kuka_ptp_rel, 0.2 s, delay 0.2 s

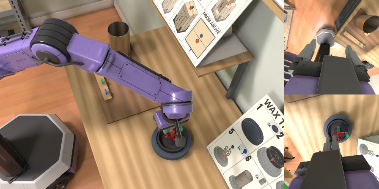R joints 154 44 -47 73 21 -74 -107, 345 -688 133, 5 13 -99, 92 -39 0, 7. L joints 128 5 75 76 94 110 -149, 462 -52 309, 0 0 -100, 0 -100 0, 94. Torso joints 730. Base. Camera -30 -946 1010, 39 39 -84, 71 -71 0

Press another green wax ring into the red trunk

R: PTP_REL {A1 -1.12, A2 0.85, A3 0.79, A4 -0.37, A5 -0.34, A6 0.99, A7 -0.34}
R: GRIP(0.0)
